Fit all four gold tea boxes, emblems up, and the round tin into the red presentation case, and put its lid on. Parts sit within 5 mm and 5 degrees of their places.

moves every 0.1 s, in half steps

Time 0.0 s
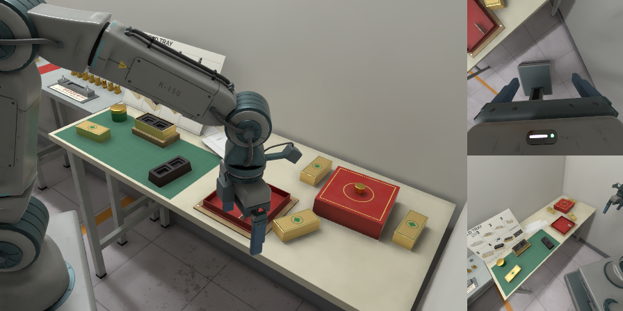C534 R503635386500600500542500409110e422544385

R500500500500500500468
R504504505
R509510514
R521522530
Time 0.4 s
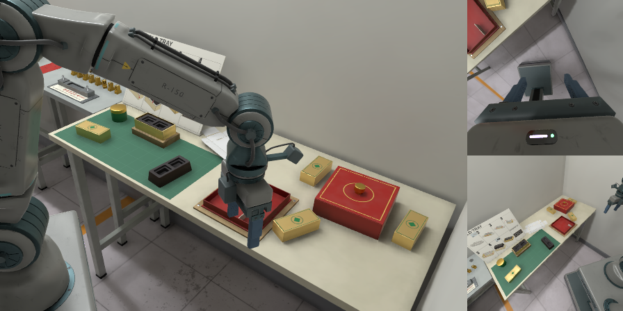C534 R504636387500600500542500409078e423545385

R532534549
R544546565500498500500
R551554576
R553558579500498500500
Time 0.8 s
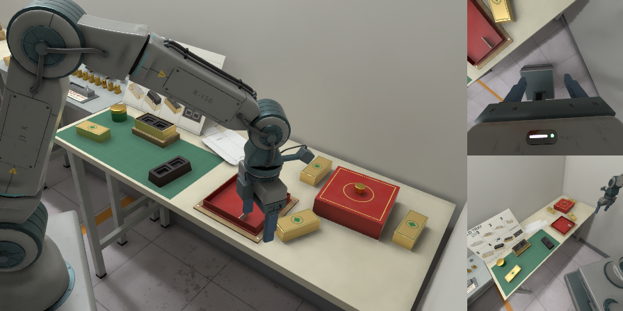C534 R514646401500600500543500410078e433549390

R553558581500498500500
R553556581
R555556580502498499500
R554558578502498499500
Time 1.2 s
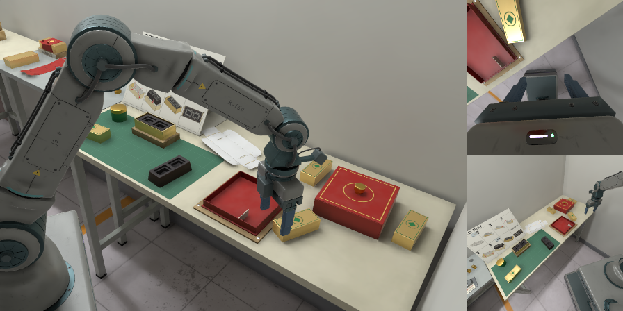C534 R523656415500600500544500410078e448557398

R554558578
R553558581499498498500
R553558581
R551554576500498500500
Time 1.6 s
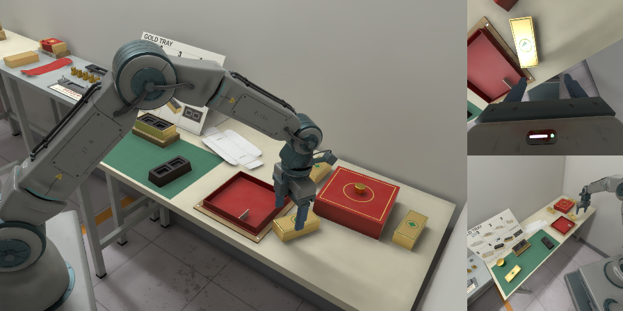C534 R535669434500600499545500411078e460569407

R546550569502498499500
R536538554
R524526537
R513512518
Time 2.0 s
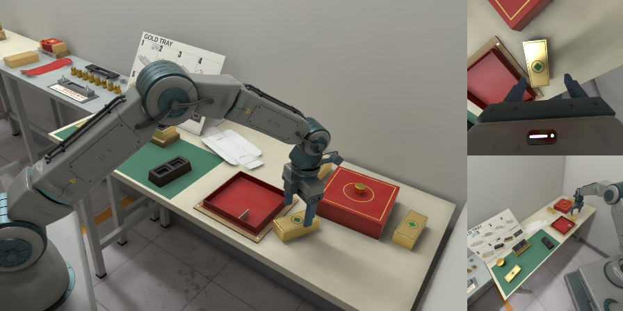C534 R542676443500600500546500411078e468580414

R505506506
hold
hold
hold
R504502505
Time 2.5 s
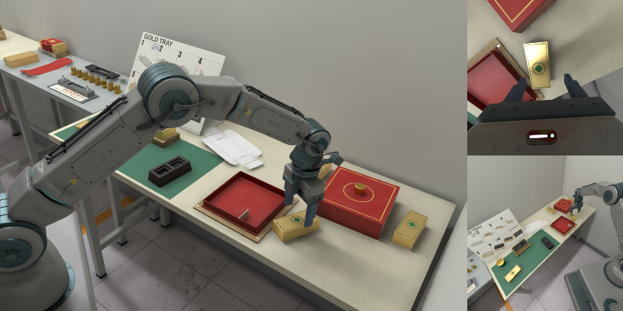C534 R542677444500600500546500411078e469581414

R508506512
R514516524
R517526532
R514540524
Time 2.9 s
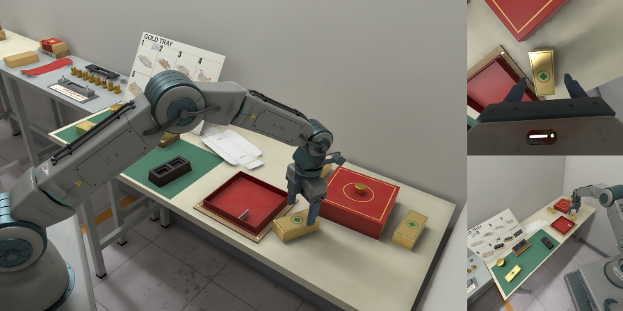C534 R545680448500600500546500411078e471586417

R506546513
R501540502
R500526500
hold
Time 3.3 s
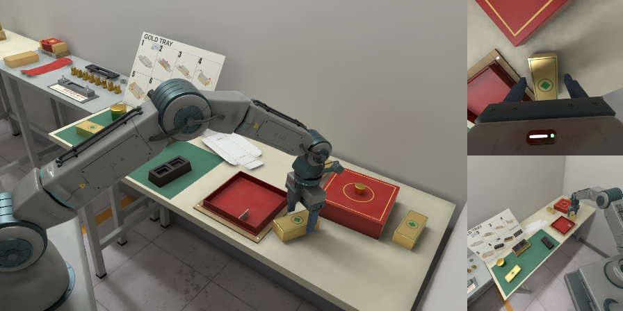C534 R546687450500600500546500411078e473591418

R500504500
hold
R500500500500500500469
hold
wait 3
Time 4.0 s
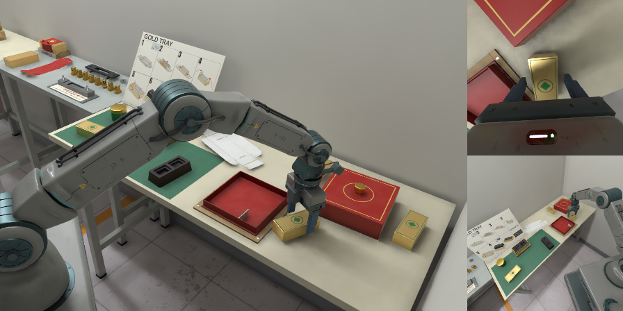C534 R546688450500600500546500411078e474591418

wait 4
R500500500500500500496
hold
hold
R500488500
R498472501
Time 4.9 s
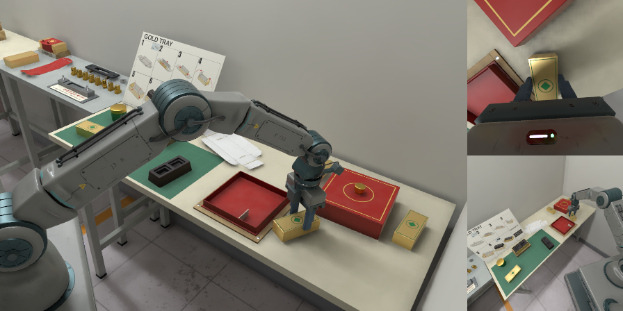C534 R546688450500600500546500411051e473591418

R495446503500502500500
R485430505500508500500
R455432512500526500500
R423446519500548500500
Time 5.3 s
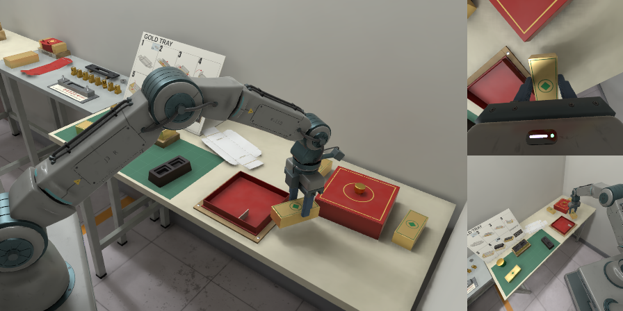C534 R542676451500600500539500408051e468583418

R407468524498564501500
R412484524498570501500
R420496522498572501500
R419498520500572500500
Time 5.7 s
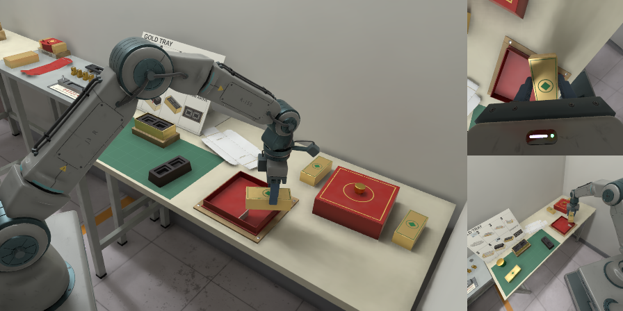C534 R524671456500600500492500400051e454571422

R415498522500572500500
R412500524500568500500
R412502524501554502500
R419506520501538502500
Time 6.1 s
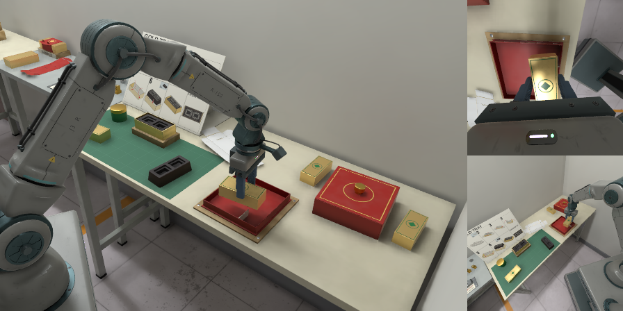C534 R506672461500600500449500414051e442565426

R441508515500520500500
R465510510
R485506505
R496502500
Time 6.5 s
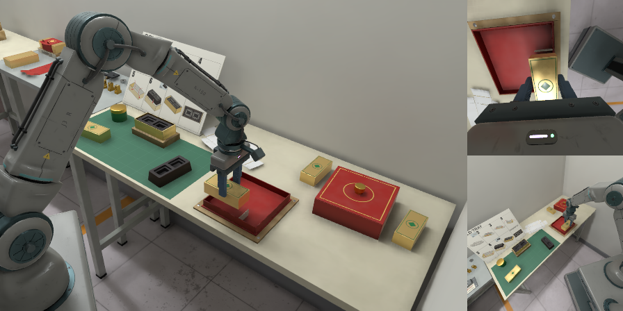C534 R498673463500600500441500419051e437563427

hold
hold
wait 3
R504508503
R504518505
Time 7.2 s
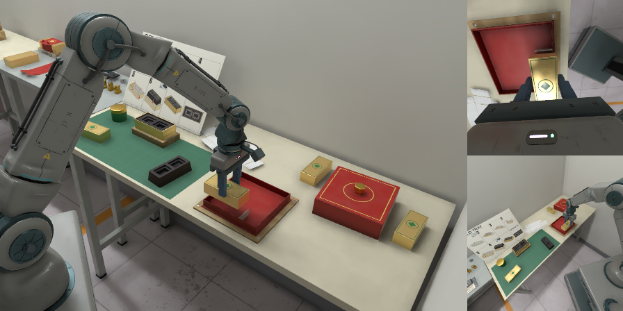C534 R498673463500600500441500419051e437563427

R504528505
R504532503
R501530502
R501528502
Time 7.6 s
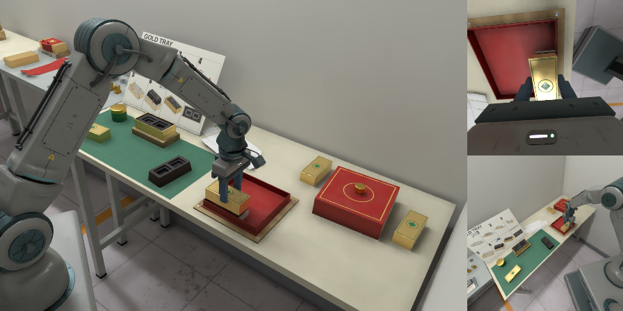C534 R499680464500600500441500419051e440566430

R500524500
R500524500
R500520500
R500516500
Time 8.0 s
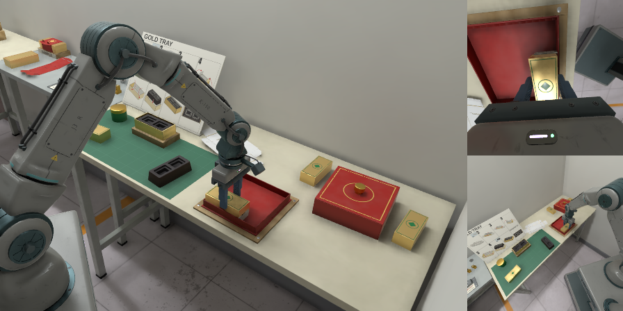C534 R499684464500600500441500419051e442568431

hold
R499504498
hold
hold
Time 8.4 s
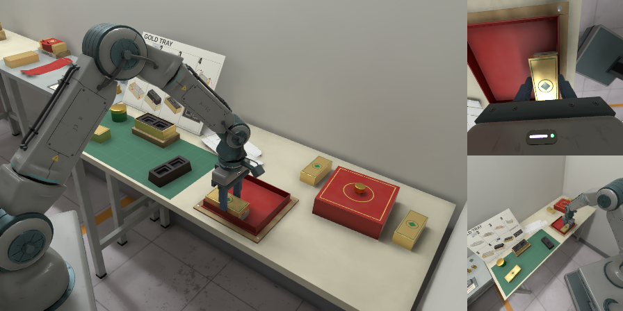C534 R499686464500600500441500419051e442569432

hold
R500500500500502500513
hold
R500500500500500500500
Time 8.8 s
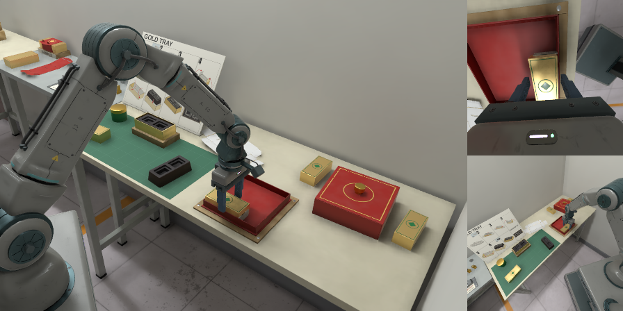C534 R499686464500600500441500419064e442569432

hold
R500498500
R500488500
R500474500
R500452500
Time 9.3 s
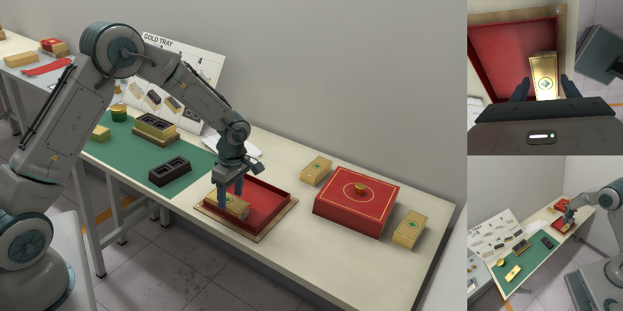C534 R499683464500600500441500419064e441568431

R500438500
R500442500
R500460500
R500482500
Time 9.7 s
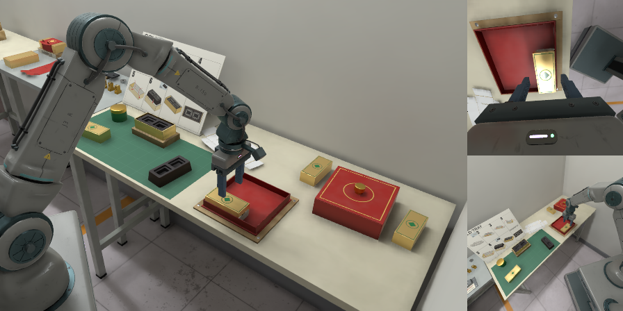C534 R499673464500600500441500419064e437563428

hold
hold
hold
B506500506
B517500517
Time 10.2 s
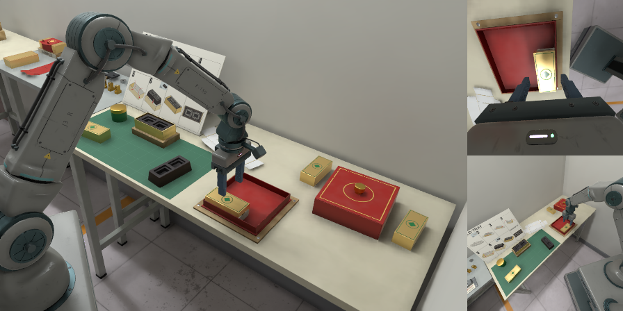C534 R499672465501600500442501419064e437563428

R503500501 B531501532
R502502504 B544502545
B554503554
B561503560
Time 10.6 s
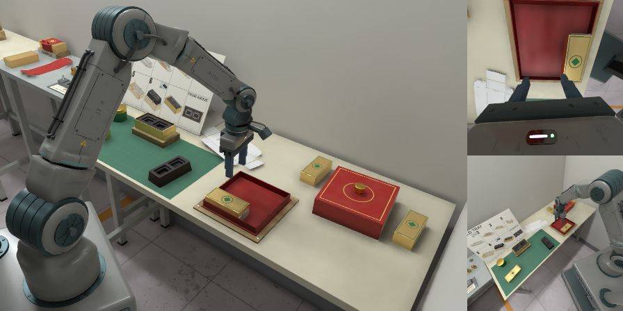C534 R502672488500600500453501412064e445563441

B566504564
R498500501 B569504568
B568504568
B565504564
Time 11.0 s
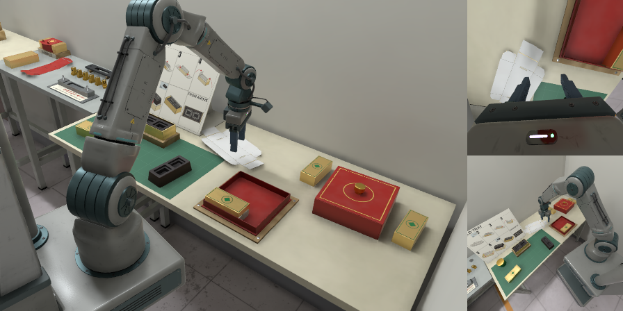C534 R503673522500600500470500405064e456563465

B560504559
B553503552
B542502540
R501498497 B530501528
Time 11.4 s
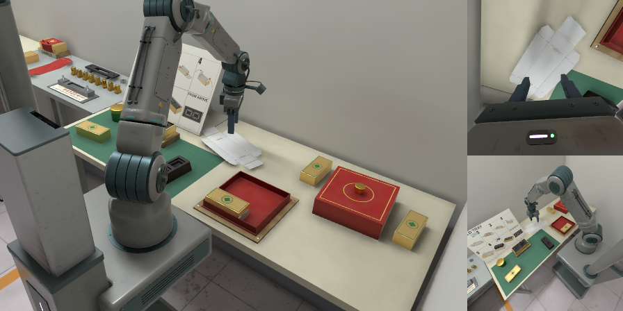C534 R499673545500600500483500401064e461563485

B517501516
R503498496
hold
hold
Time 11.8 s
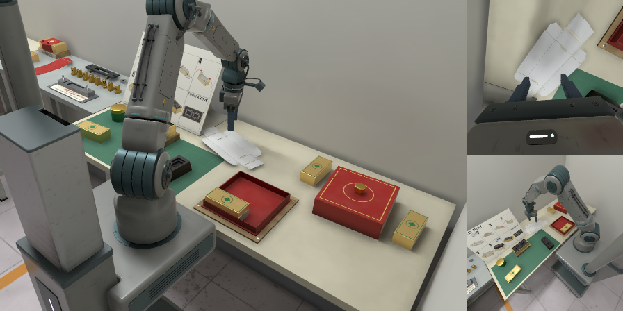C534 R499672550500600500486500401064e462563489

hold
hold
hold
R487500501500496500500 B500500500
R472500502500488500500
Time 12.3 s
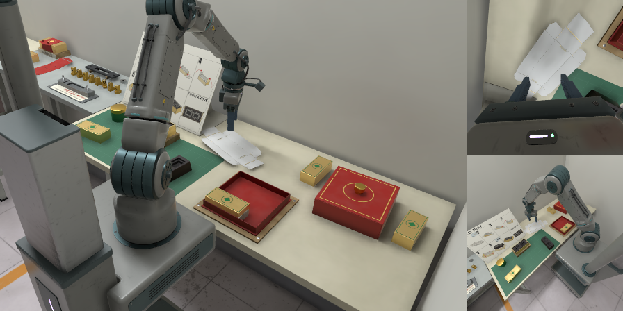C534 R498672550500600500486500401064e461563489

R445500506500476500500
R420500509500462500500
R399500510500446500500
R388500511500432500514
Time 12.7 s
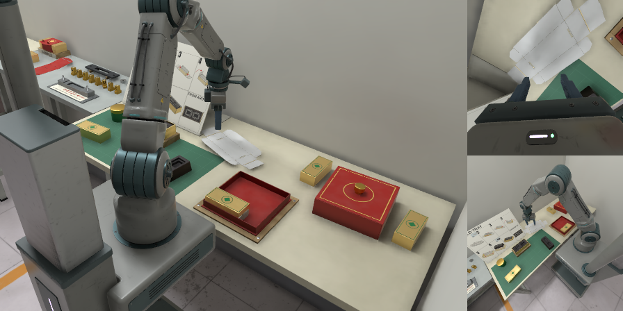C534 R483673551500600500512500401064e456561487

R390502510500426500500
R397502511500426500500
R403500510500426500500
R408500510498426501500
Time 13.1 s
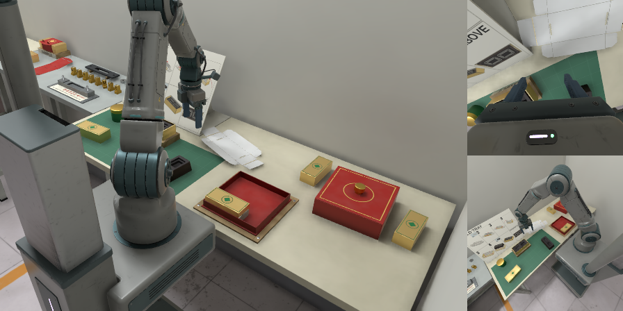C534 R462673553501600501560500420078e451559486

R409502509498426501500
R413502508500426500500
R413500508501426502500
R413500508501426502500
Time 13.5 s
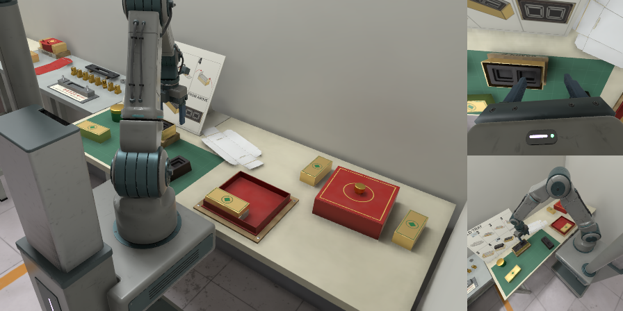C534 R444673555500600500592500461078e448560487

R414502510498426501500
R414502510500426500500
R411500509500426500500
R410502507501426502500
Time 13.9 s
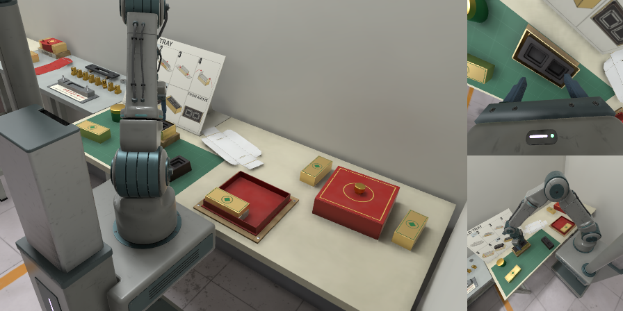C534 R426673557500600500599500513078e444562489

R407500508501426502500
R403502510500426500500
R392502511500426500500
R384502512500428500500
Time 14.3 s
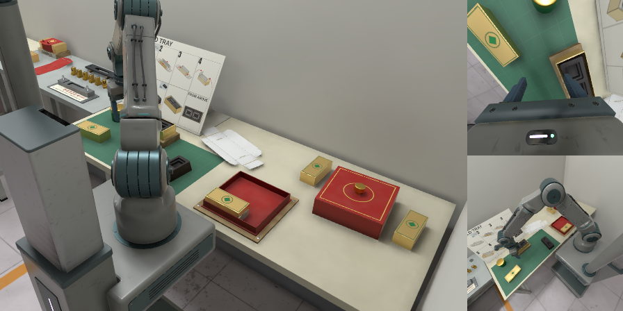C534 R409673559500600500583500556078e440566494

R376502514501434502500
R374504513501444502500
R383508511500466500500
R404510507
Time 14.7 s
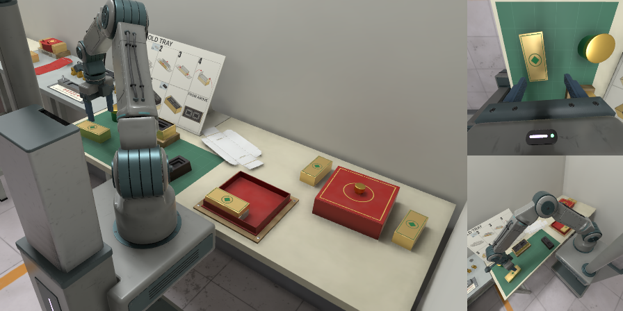C534 R381674561500600500550500587078e429575500

R436514506500498500500
R464514504
R486510502
hold
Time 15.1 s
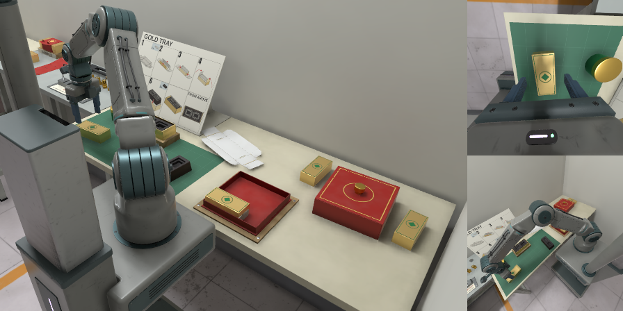C534 R372677562500600500549500587078e423580503

hold
hold
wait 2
R502508499
R504520498
